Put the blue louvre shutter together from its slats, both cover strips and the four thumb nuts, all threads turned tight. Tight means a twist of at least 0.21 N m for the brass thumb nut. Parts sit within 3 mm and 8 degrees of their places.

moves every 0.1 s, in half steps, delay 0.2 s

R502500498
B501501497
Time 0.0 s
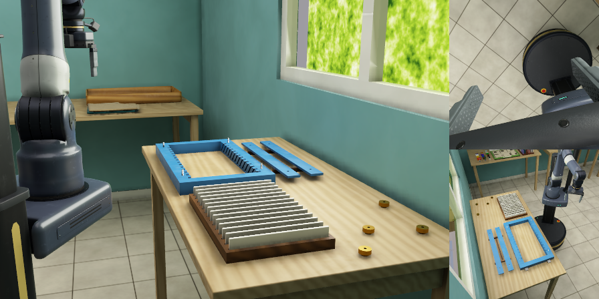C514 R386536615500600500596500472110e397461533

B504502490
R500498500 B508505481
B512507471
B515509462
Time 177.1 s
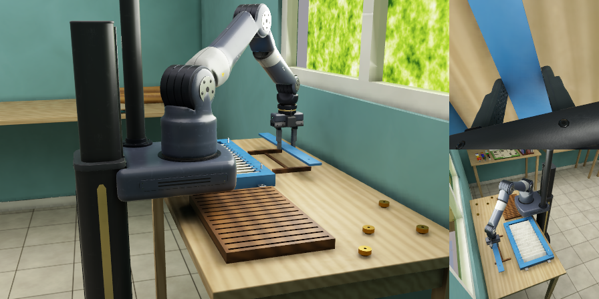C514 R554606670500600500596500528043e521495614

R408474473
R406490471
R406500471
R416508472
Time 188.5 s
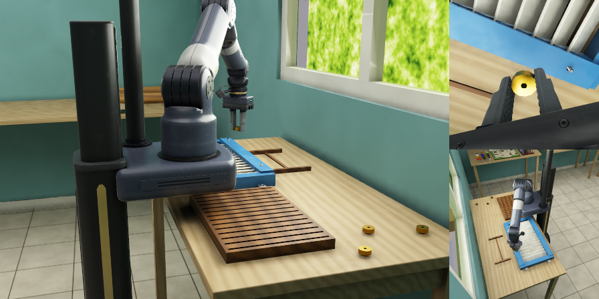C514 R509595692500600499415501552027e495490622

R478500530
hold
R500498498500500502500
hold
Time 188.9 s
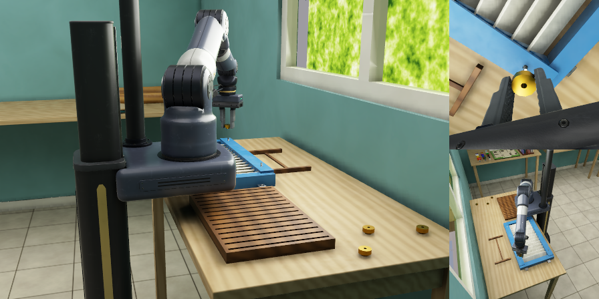C514 R501595703500600500407500537027e490499628

hold
hold
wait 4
R504524502
R506548504500500498500
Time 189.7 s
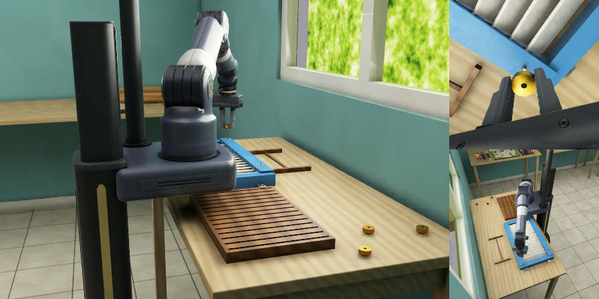C514 R501595703500600500407500537027e490499628

R504548502
R500528500
R500518498
R500514498
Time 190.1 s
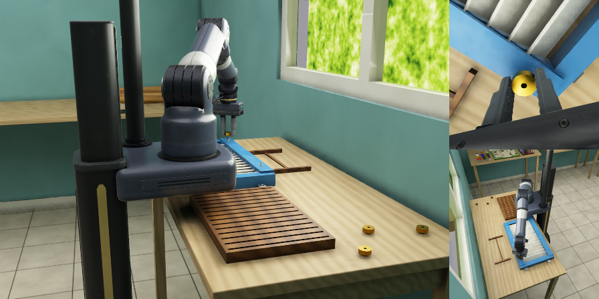C514 R502603704500600499407501537027e491504630

R500514498
R500512498
R500506496
R502504496
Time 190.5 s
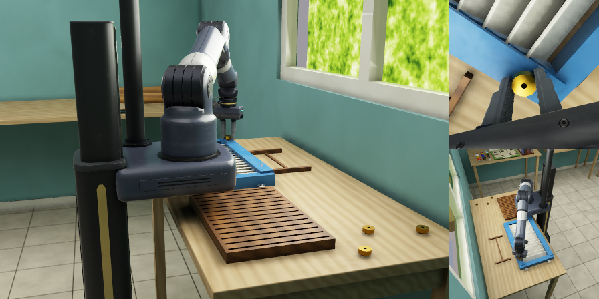C514 R502607704500600500407500537027e491507631

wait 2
R502504496500550500500
R500504496500600500500
R500504496500618500500
R500504496500622500500
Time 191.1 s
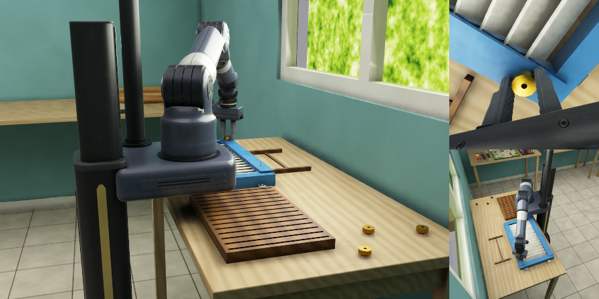C514 R502607704500600500413500550027e491507631

R500504496500622502500
R500504496500620502500
R500504496500622500500
R500504496500622500500
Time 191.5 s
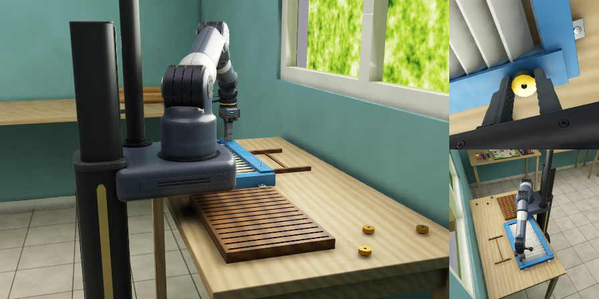C514 R502607704500600500484500599027e491507631

R500504496500624500500
R500504496500622500500
R500504496500622500500
R500504496500620500500
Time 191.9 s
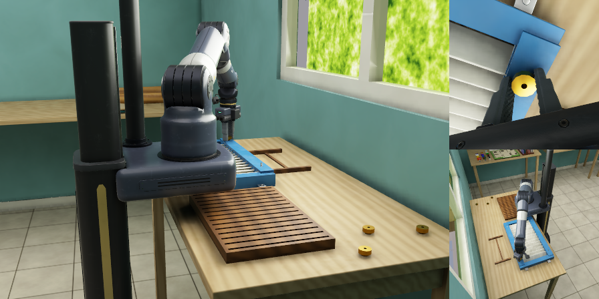C514 R502607704500600500567500575027e491507631

R500504498500622500500
R500504498500622500500
R500504498502622500500
R500504498502622500500
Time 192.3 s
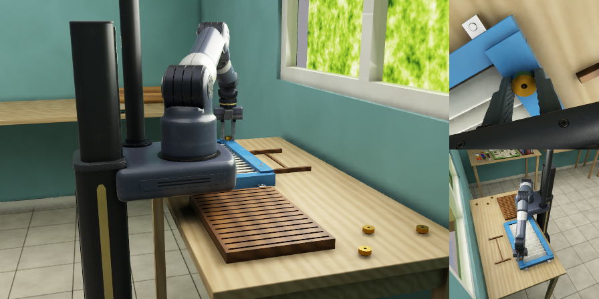C514 R502607704500600499600500495027e491508631

R500504498500622500500
R500502498500622500500
R500502498502622500500
R500502498502622500500
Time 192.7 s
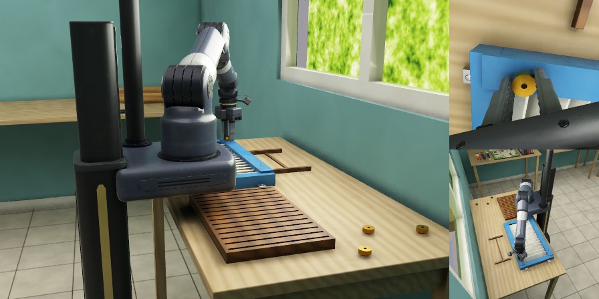C514 R502607704500600499558499418027e491508631

R500502498500620500500
R502502498502620500500
R502502498502620500500
R502502498502622500500
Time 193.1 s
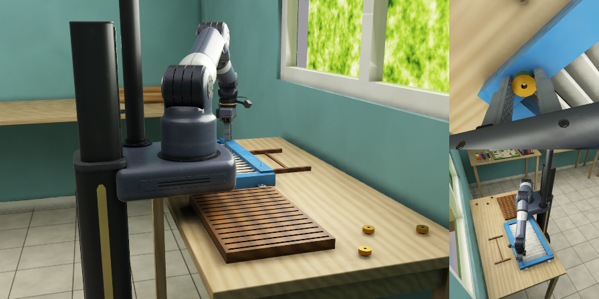C514 R502607704500600499472499404027e491508631

R500502498502622500500
R500502498500612500510
R502502498500572500507
R502500498502526500500
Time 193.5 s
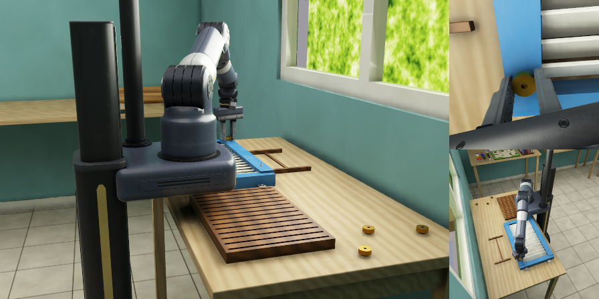C514 R502607704500600500413500452027e491507631

hold
R498498498500492500500
R498498498500450500500
R500498498500406500500
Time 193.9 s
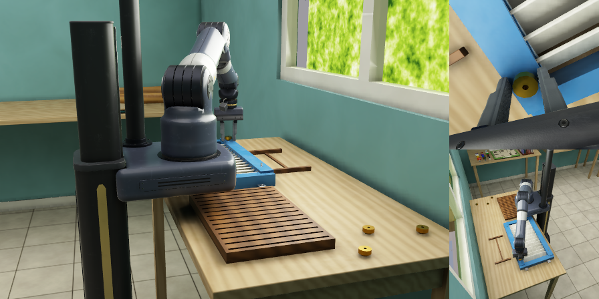C514 R502608704500600500400500493034e491507631

R500498498500384500500
R500498498500380500500
R500498498500378500500
R500498498500380500500
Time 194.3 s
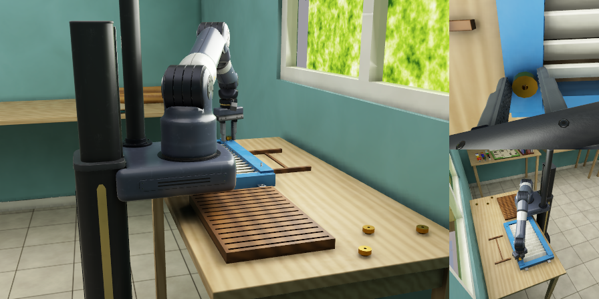C514 R502608704500600500414500449034e491508631

R500498498500380500500
R500498498500380500500
R500498498500380500500
R500498498500378500500
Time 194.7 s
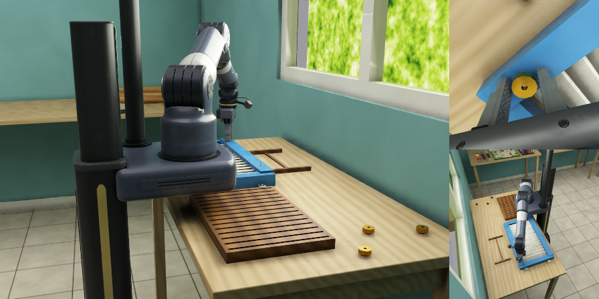C514 R502608704500600500498500400034e491508631

R500500496500378500500
R500500496500380500500
R500498498500380500500
R500498498500380500500
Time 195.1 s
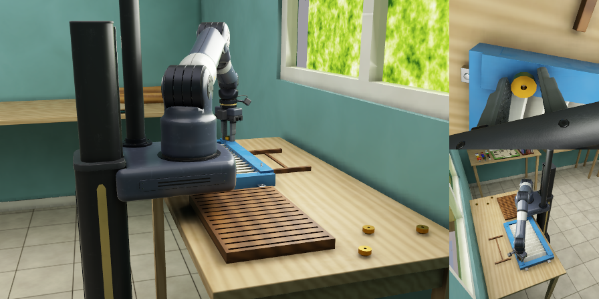C514 R502608704500600500577500436034e491508631

R498498498500378500500
R500498498500380500500
R500498498500380500500
R500498498500380500500
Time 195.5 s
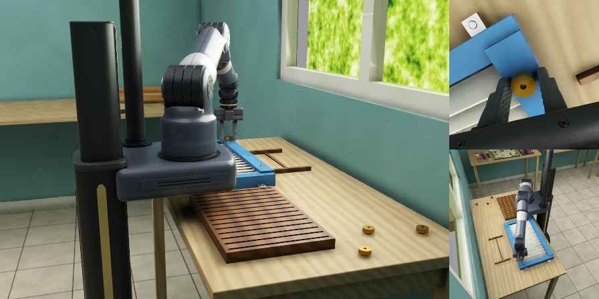C514 R502608704500600499600500509034e491508631

R500498498500380500500
R500498498502380500500
R500498498502380500500
R500498498500380498500
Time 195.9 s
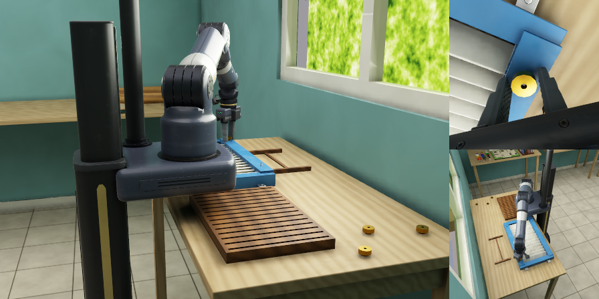C514 R502608704500600499556501583034e491508631

R500500498500378498500
R498500498500386500483
R500498498500430500500
hold
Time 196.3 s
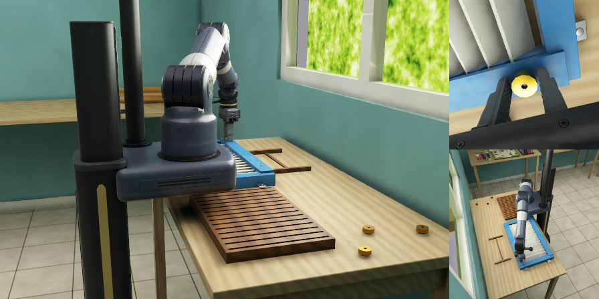C514 R502608704500600500459501591034e491508631

R500498496500496500500
hold
hold
R500498496500550500500
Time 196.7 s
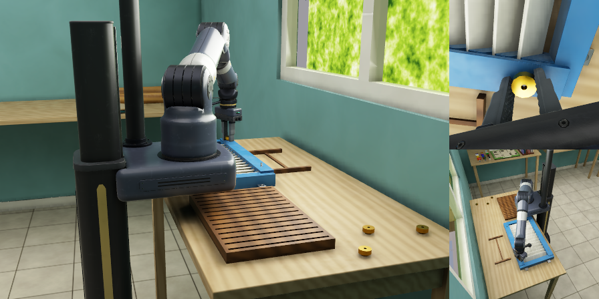C514 R502608704500600500433500574027e491508631

R500498496500600500500
R500498496500622500500
R500498496500622500500
R500498496500622500500
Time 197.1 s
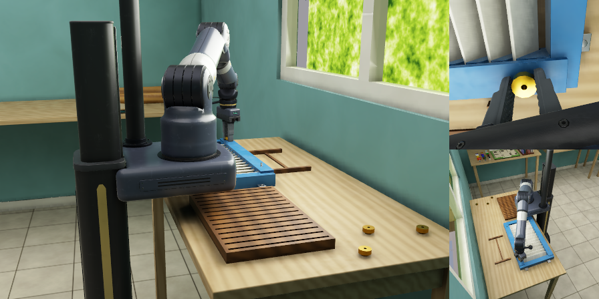C514 R502608704500600500462501592027e491508631

R500498496500624500500
R500498496500622500500
R500498496500622500500
R500498496500620500500
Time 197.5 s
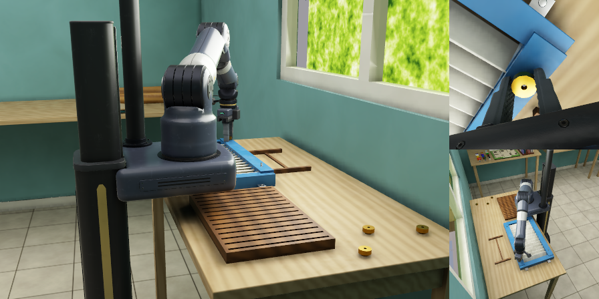C514 R502608704500600499539501592027e491508631

R500498496500622500500
R500498496500622500500
R500498496500622500500
R500498498500622500500
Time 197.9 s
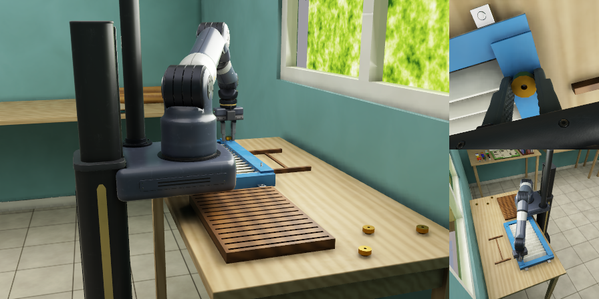C514 R502608704500600499599500517027e491508631

R500498498500622500500
R500498498500622500500
R500498498500622500500
R500498498500622500500
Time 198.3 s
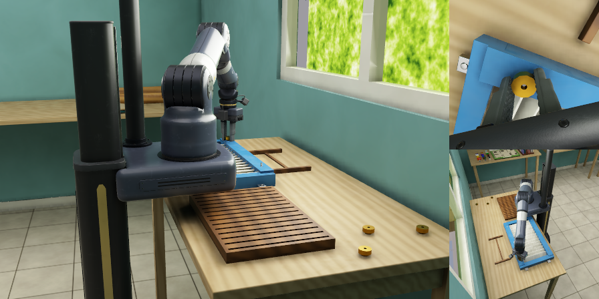C514 R502608704500600499574500433026e491508631

R500498498500620500500
R500498498500620500500
R500498498500620500500
R500498498500620500500
